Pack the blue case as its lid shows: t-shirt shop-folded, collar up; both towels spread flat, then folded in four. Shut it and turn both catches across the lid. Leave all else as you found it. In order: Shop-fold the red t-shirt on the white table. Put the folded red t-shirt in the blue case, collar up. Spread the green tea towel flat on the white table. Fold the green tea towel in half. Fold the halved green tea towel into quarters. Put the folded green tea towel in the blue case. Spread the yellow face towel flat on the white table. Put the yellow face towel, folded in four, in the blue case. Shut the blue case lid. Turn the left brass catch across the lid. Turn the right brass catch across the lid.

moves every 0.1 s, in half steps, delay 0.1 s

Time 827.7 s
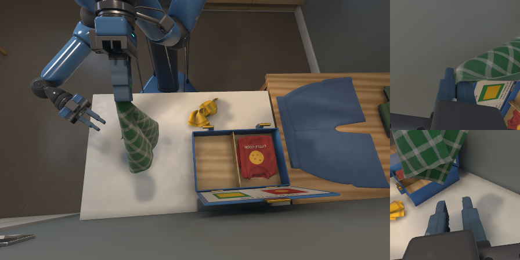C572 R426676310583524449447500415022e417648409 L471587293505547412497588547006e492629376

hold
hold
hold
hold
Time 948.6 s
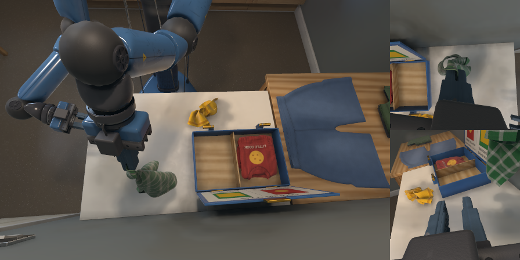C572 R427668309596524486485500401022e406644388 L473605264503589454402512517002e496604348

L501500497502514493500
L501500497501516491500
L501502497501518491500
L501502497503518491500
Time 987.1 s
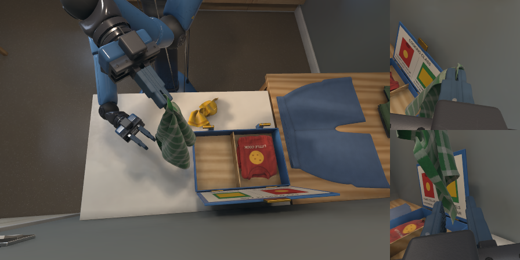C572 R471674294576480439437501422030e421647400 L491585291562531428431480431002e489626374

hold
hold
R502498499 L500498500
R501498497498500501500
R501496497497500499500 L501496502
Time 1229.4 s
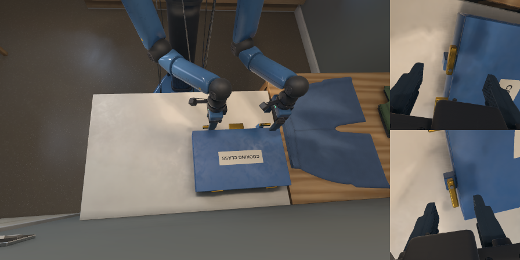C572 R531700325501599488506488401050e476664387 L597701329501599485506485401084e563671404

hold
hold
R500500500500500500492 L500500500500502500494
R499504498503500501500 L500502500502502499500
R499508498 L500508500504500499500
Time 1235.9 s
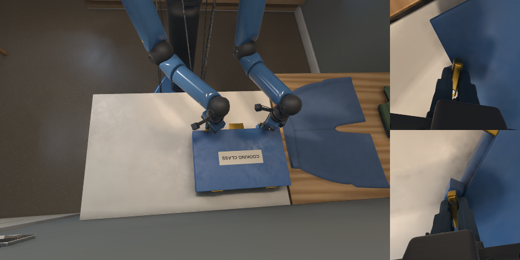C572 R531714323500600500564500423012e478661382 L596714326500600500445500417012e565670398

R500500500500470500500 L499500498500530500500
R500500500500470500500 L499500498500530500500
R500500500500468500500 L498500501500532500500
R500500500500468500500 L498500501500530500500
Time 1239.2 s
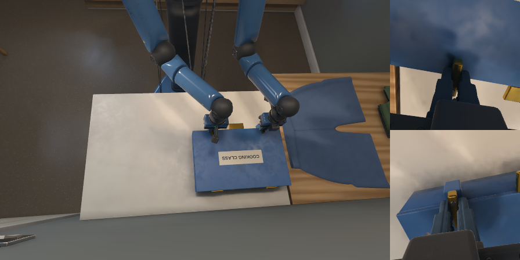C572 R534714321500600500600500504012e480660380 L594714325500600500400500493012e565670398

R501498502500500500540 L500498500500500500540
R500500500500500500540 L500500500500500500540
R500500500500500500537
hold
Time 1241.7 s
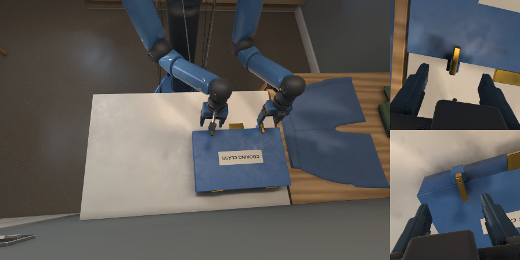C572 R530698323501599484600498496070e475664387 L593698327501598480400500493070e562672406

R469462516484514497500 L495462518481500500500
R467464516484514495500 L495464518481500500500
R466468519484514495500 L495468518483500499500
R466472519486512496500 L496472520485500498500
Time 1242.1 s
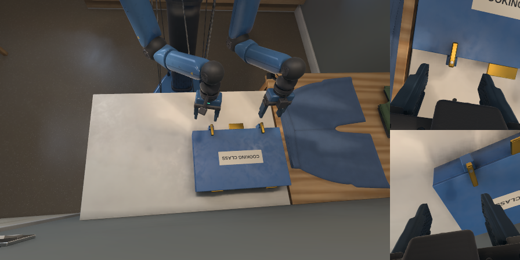C572 R523689327502596471599493486070e470668394 L592689331502594465400499493070e559673414

R466474517486512496500 L495474518485500498500
R467478515488512495500 L497478518487500500500
R471482513491510497500 L498482515489500499500
R476486512491506499500 L498486513489500499500
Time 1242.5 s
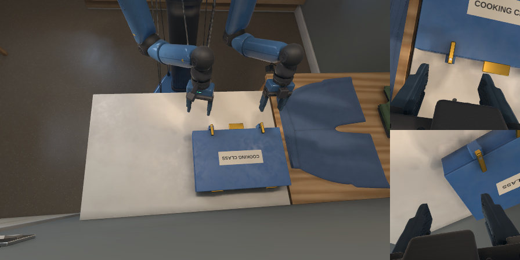C572 R515683331503592461597488478070e464670400 L591683336503589455400499493070e556673420

R482488510493504498500 L497490509492500500500
R491494505 L500494506
R496500501500502500500
R500500500
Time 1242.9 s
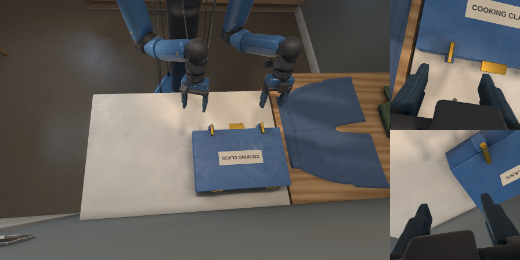C572 R511681333503590456596485475070e460672404 L591681338503587450400499493070e553673424

hold
hold
hold
hold
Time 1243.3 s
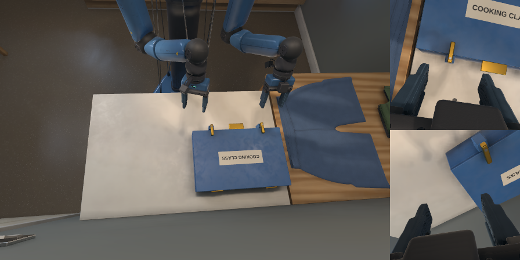C572 R511681333502590457596485475070e460671404 L591681338503587450400499493070e553673424

hold
hold
hold
hold
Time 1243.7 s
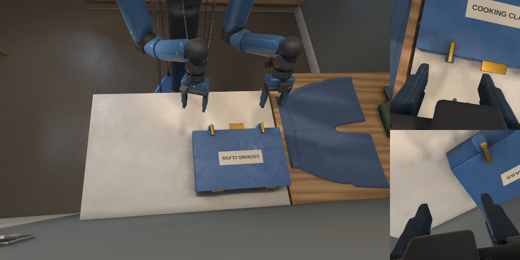C572 R511681333502590457596485475070e460671404 L591681338503587450400499493070e553673424

hold
hold
hold
hold
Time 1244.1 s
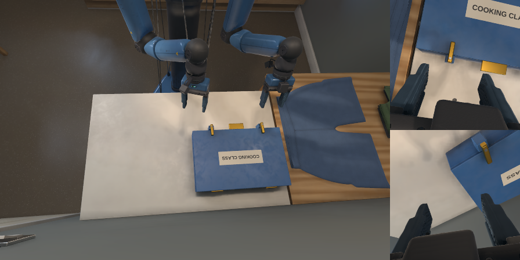C572 R511681333502590457596485475070e460671404 L591681338503587450400499493070e553673424

done
